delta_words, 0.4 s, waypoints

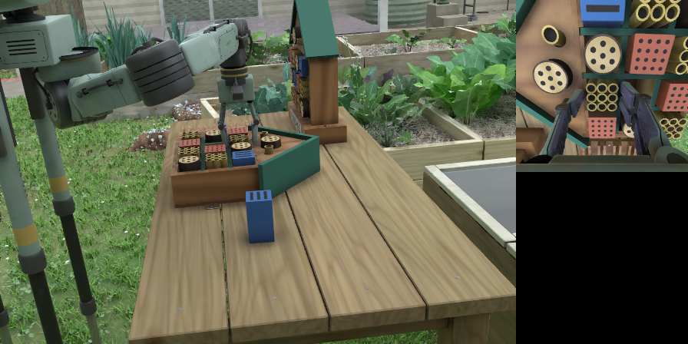R -72 407 1256, 0 100 0, -100 0 -10, 60. Base. Camera 505, -3 37 93, 100 7 0

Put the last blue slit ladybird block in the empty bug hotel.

R right 1 up 29 near 11 tipaway 0 B500500500
